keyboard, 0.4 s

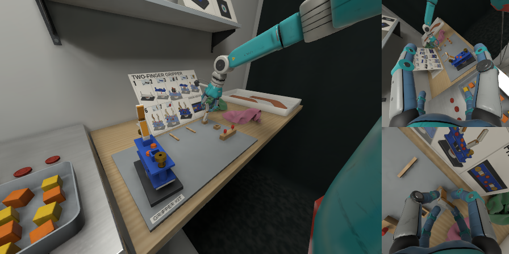R 83 217 631, -26 93 26, 74 2 67, 33, tips 0 -23 123, 23 0 123, 0 23 123, -23 0 123. L -298 -81 101, 66 46 60, 67 0 -74, 126, tips 0 73 123, 73 0 123, 0 -73 123, -73 0 123. Base. Head -42 28. Camera 1184, 0 47 88, 100 0 0

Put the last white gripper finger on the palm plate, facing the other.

R> f4 x1 thumb 0 3 0 index -2 0 -1 middle 0 -3 0 ring 2 0 0
